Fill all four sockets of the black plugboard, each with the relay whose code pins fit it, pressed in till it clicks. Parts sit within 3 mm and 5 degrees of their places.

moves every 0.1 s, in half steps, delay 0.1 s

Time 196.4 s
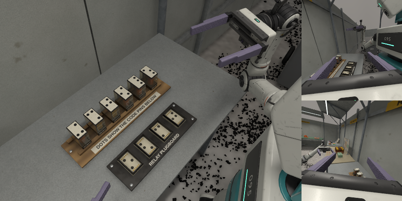C555 R537604368410507457457501590128e604674400 L494640281542507590591495458128e511683186

hold
B500500495
B500500481
B500500464
R502500503 B500500449
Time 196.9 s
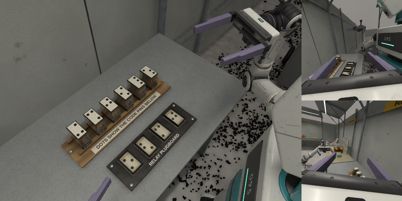C555 R541604370408507461461501592128e607674400 L494640285546507589589495454128e509683188

L502500503 B500500440
B500500437
R502500499 B500500440
B500500449
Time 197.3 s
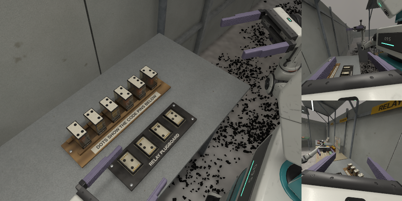C555 R560604378403507478478501598128e629674395 L498640303561507579579495439128e496683204

B500500462
R497500500 B500500479
L496500498
R496500498
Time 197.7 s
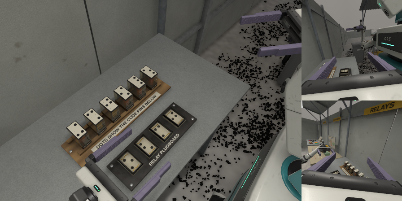C555 R570604381401507488488501599128e644674390 L501640312569507572573495431128e488683216

L499500498
hold
hold
hold
R481510501492500496493
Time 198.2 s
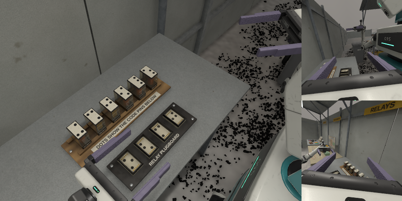C555 R570604381401507487487501599128e643674390 L501640312568507573573495432128e488683216

R458520503484498492487
R435534505475498486500
R419544504469498481491
R411552503466498477500
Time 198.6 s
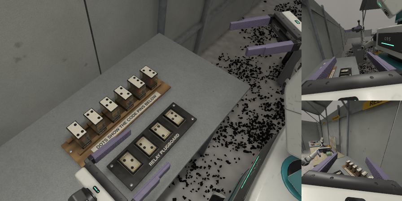C555 R561608381402512485487513598115e645674390 L501640312568507573573495432128e488683216

R407554501467498475493
R407556498469498473500
R410560498473500473493e485448531
R411562500477502472500e447466533
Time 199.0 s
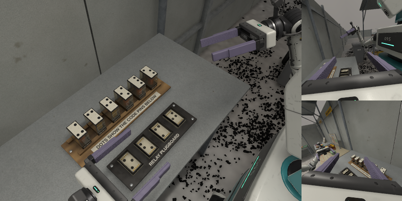C555 R538622381407528477491542590094e647661396 L501640312568507573573495432128e488683216

R410560498482502471494e423476533
R410562495487504472500e411488527
R410564495493506473493
R412564497499508474500
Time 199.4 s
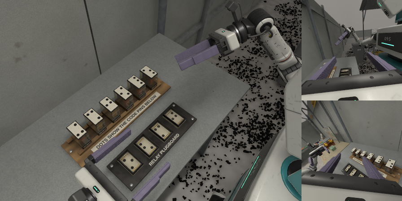C555 R521634381413543474501553585088e633658401 L501640312568507573573495432128e488683216

R412566497504512475493
R414566498512516476500
R416566499518518480494
R414566500522522482500
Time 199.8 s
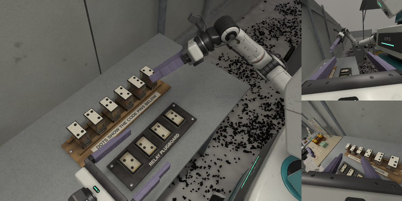C555 R502649380422560482518549585074e612657402 L501640312568507573573495432128e488683216

R415566502526526484500
R416566504529528486500
R419566504532530489500
R421566507533532494500
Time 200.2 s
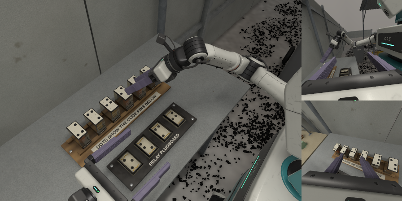C555 R481666380430571512541526587068e586655395 L501640312568507573573495432128e488683216

R426564507534534495500
R435560505532532497500
R445554505527526500500e436492452
R463542507520516503500e461480474
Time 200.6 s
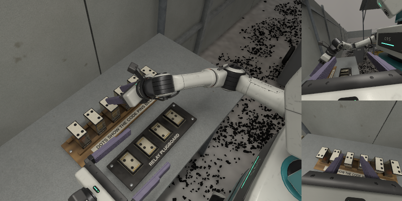C555 R467679381439568540560506580068e573656386 L501640312568507573573495432128e488683216

R480528507510508503500e480480490
R491514504e489488495
hold
R500498500500500500500
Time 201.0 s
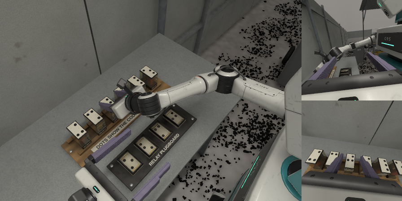C555 R462686383442563551566500575068e567653382 L501640312568507573573495432128e488683216

hold
R497500500
R494512502e497494500
R488526504e494488499
R484544509501500502500e494486499
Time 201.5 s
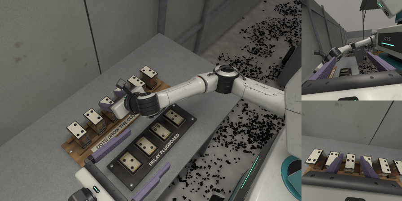C555 R461688383442563551566500575068e566651382 L501640312568507573573495432128e488683216

R483558510e494496495
R485556511e491500491
R490548510e493500493
R491532509e494500495
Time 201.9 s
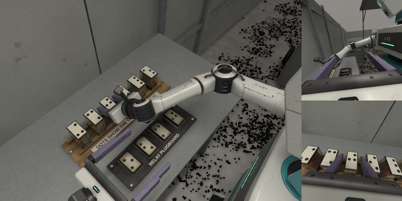C555 R457700385442563552566500575068e565651381 L501640312568507573573495432128e488683216

R495520506
R498510501
hold
hold
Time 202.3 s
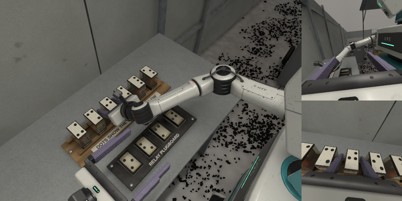C555 R456704386442563552566500575068e564651380 L501640312568507573573495432128e488683216

R500498500500500500466
hold
hold
hold
hold
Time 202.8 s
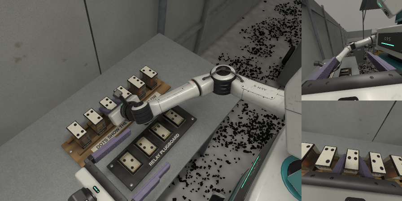C555 R456703386442563552566500575043e564651380 L501640312568507573573495432128e488683216

hold
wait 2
R500480500
R500454500
R502422499
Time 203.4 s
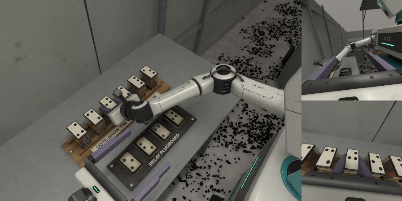C555 R456701386441563552566500575044e565651381 L501640312568507573573495432128e488683216

R509404499
R523400501
R540408501
R568432498
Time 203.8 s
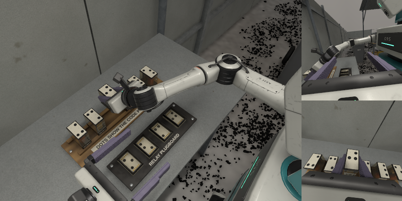C555 R461678386441563551566500575044e568640386 L501640312568507573573495432128e488683216

R589460497
R602488498
R606506497e568498543
R606518497
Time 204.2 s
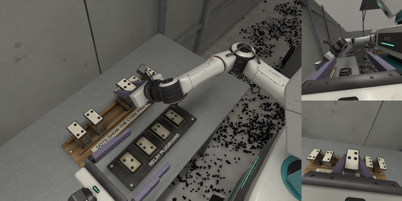C555 R483674385441562552566500575044e582638396 L501640312569507573573495432128e488683216

R605524498
R604532497
R604536497
R601542496
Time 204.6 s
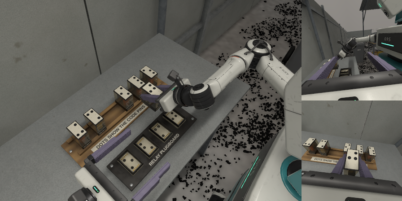C555 R505679385441562552566500575044e598641403 L501640312569507573573495432128e488684216

R596546497
R582552498e567518508
R562556497e555520505
R535550497e529520499
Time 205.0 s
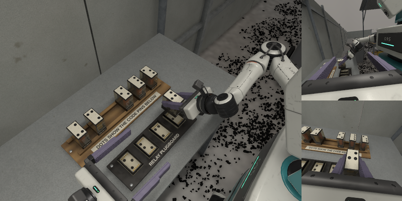C555 R523690384441562552566500575044e613646405 L501640312568507573573495432128e488683216

R513538498
R503518500
R500504500
hold
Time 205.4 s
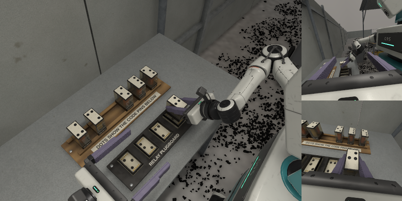C555 R525695384442563552566500575044e615648405 L501640312568507573573495432128e488683216

hold
R500508500
R500518500
R500522500
R500522500
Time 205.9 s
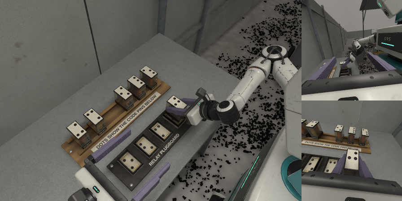C555 R525697384442563552566500575044e615649404 L501640312568507573573495432128e488683216

R500524500e496496501
R500526500499498498500e493488500
R497532500498498497500e487480502
R497542502e484480502
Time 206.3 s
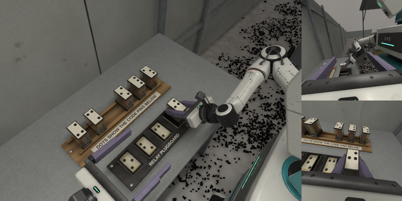C555 R525701384441562552566500575044e614649404 L501640311568507573573495432128e488683216

R497550502495500496500e484484502
R498556504e488490501
Re493496500
hold
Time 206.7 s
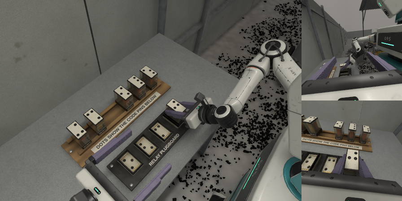C555 R525702384441562552566500575044e611642405 L502639311568507573573496432128e488683216

R498534501
R498518501498500497500
R500508500
R500498500499500498500
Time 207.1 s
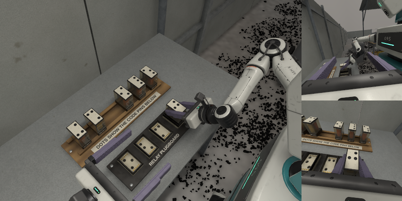C555 R525702384441562552566500575044e610642405 L501640312568507573573495432128e488683216

R500496500
hold
hold
hold
R500500500499500498524
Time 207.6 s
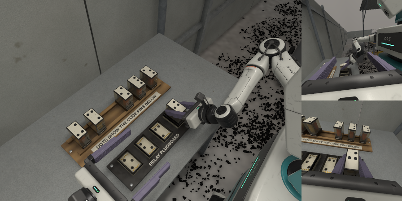C555 R525702384441562552566500575044e611642405 L501640312568507573573495432128e488683216

R500502500
hold
hold
hold
hold
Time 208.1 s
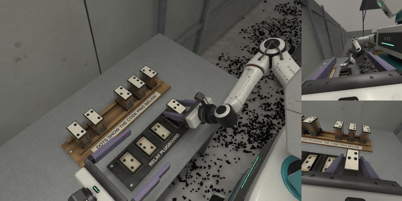C555 R525702384442563552566500575068e611642405 L501640312568507573573495432128e488683216

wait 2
R500482500
R500460500
R502440503491504491500
R505430511483510480500e506436501 Le500502500
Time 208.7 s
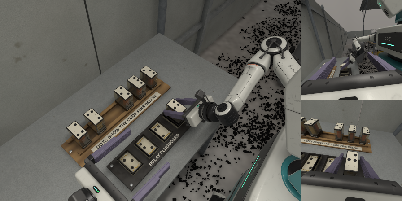C555 R525697384443564551567500575068e612637406 L501640312568507573573495432128e488683216

R511436526473514470500
R514452539464518464500
R516470550459518463500
R518484556457518464500
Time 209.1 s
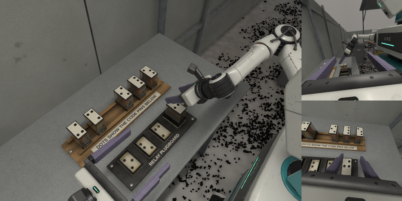C555 R527685390461582543573499568068e613627406 L501640312568507573573495432128e488683216

R518490559457520467500
R518492559458520469500
R514494557461516474500
R511496553469514481500
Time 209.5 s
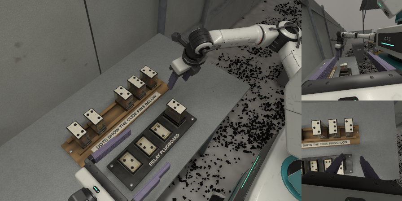C555 R530681403489598516582500557068e611624405 L501640312568507573573495432128e488683216

R508498541482508488500
R505502528494504495500
R503502515
hold
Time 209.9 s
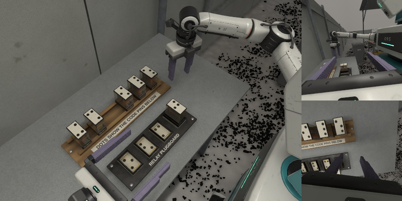C555 R532681412500600500586500551068e606624404 L501640312568507573573495432128e488683216

hold
R498500501500500500500
hold
hold
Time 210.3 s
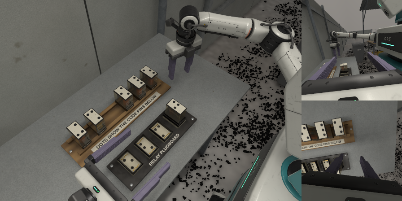C555 R532681413500600500586500551068e606624404 L501640312568507573573495432128e488683216

B500500501
B504500510
B511500526
B519501542
R494502499 L494502499 B525501554
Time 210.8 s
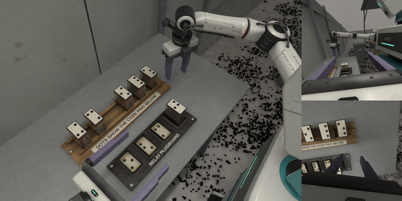C555 R526681411500600500584500554068e600625406 L499640310566507575575495434128e489683213

B528501562
B528502563
B525502557
B520501546
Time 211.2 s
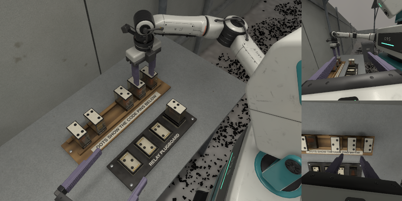C555 R492681403500600500573500568068e565625411 L483640298551507586586495449128e491683202

B513500531
B506500513
R505498504 L504498502
hold
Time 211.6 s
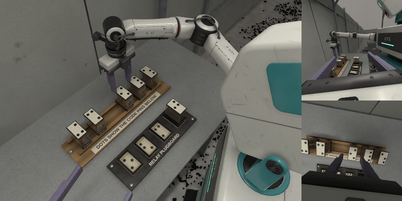C555 R473681396501600500566500575068e546624411 L476640291542507590591495458128e494683196

R500500500 L501500502
hold
hold
hold
